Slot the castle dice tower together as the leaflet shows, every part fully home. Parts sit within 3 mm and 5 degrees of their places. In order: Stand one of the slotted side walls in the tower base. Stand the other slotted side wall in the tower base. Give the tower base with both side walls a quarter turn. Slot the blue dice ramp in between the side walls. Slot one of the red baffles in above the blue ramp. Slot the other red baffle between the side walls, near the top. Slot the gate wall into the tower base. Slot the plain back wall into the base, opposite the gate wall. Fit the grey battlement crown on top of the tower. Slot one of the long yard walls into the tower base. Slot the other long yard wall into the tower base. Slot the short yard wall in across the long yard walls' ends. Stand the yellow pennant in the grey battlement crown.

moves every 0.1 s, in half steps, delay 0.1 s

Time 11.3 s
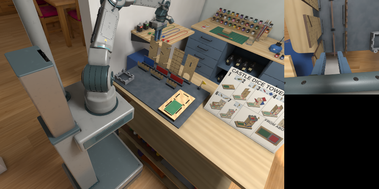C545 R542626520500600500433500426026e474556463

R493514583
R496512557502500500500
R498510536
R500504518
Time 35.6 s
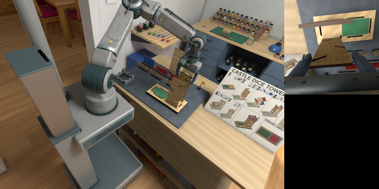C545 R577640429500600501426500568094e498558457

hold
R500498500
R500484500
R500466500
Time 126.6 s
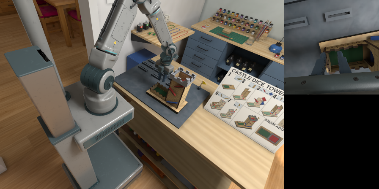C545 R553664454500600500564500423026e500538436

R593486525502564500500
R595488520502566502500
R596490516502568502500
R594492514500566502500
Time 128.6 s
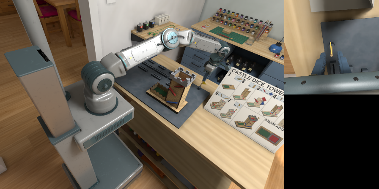C545 R625661458497600502432500427026e543587436

R500532502
R500532500
R498530500
R498524500
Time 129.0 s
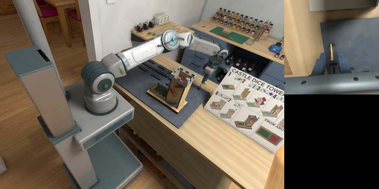C545 R625666458497600502432500427026e543590437

R498516502
R500508500500500500474
hold
hold
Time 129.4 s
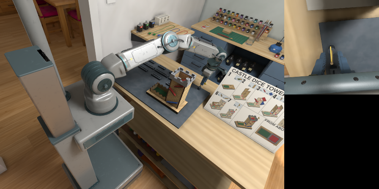C545 R625670459497600502432500427024e543591437

R500500500
R500498500
R500484500
R500464500
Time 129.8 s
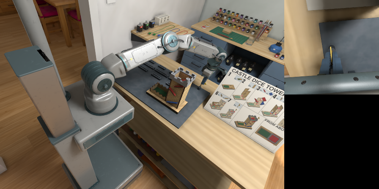C545 R625669459497600502432500427004e543591437

R496440498e490470503
R491424493500504500500e483456506
R478410482500514500500
R467404469500524500500
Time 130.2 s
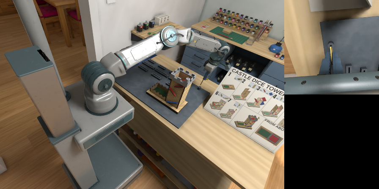C545 R624657458497600503431500428004e541585437

R458404460498538500500
R455410454496550502500
R454416448496558502500
R456420444496560500500
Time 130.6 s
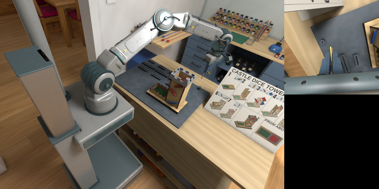C545 R615638450498600502413499451004e532567439

R456424440496560498500e446440504
R457426438496562498500e450446501
R457428436498562500500e453450497
R457430432498562500500
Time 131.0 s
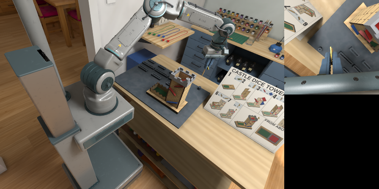C545 R606623437500600501400500492004e521554439

R453434431498562500500
R449438431498562500500
R444442429498560500500
R438448428498558500500
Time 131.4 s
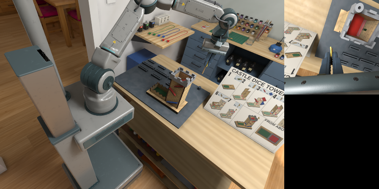C545 R596609423500600501407500536004e511544437

R428458431500550500500e443462490
R419470438500538500500
R420486450500524502500
R430500465498514502500
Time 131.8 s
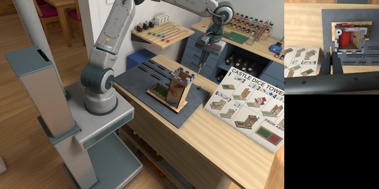C545 R581602410501600501423500564004e499536434

R448510479
R467514491
R483510496
hold
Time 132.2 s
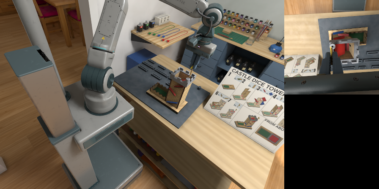C545 R572604406500600500425500567004e490531433

hold
hold
R500502502
R500506504500502500500
R500510504
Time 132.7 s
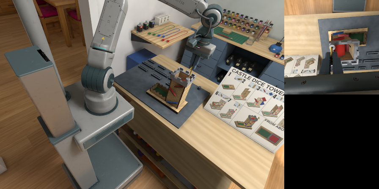C545 R571604406500600500425499567004e489531433

R500512502
R500510500
R500510500
R500510500
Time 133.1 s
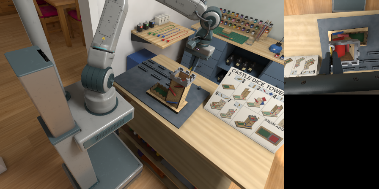C545 R572606406500600500426499567004e490532434

R500512500
R500510500
R500510500
R500510500
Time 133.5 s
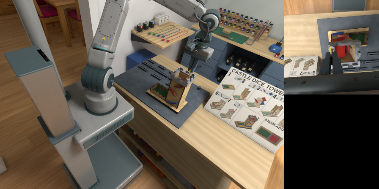C545 R572609406500600500426499567004e490532434

R500512500
R500512500
R500510500
R500510500
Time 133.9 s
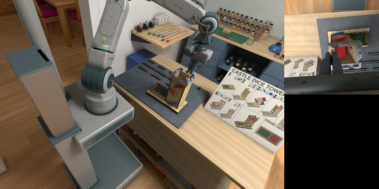C545 R572611406500600500426499567004e491533434

R500510500
R500512500
R500510500
R500508500
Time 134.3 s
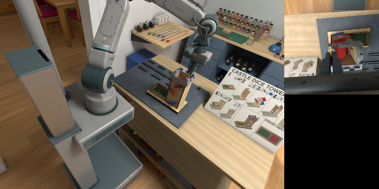C545 R571613406499600500426499567004e491533435

R500504500
R500504500
hold
hold
R500500500
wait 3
R500500500500500500514
hold
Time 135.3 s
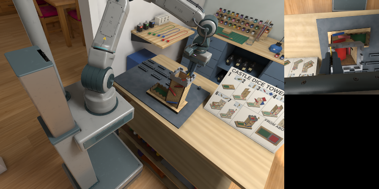C545 R571614406500600500426499567004e492533435

hold
hold
R500496500
R500480500
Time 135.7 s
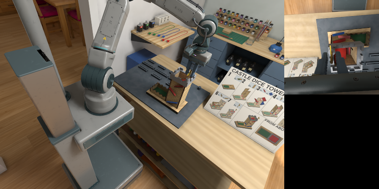C545 R571614406500600500426499567018e492533435

R500458500500500500540
R494430499500500500540
R486412497500500500531
R469410495
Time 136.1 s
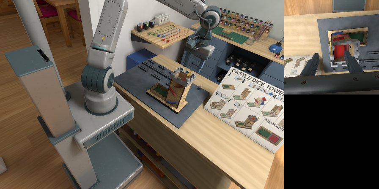C545 R571603406500600500426500567073e489531433

R459422492
R463444492
R475466493
R490484497
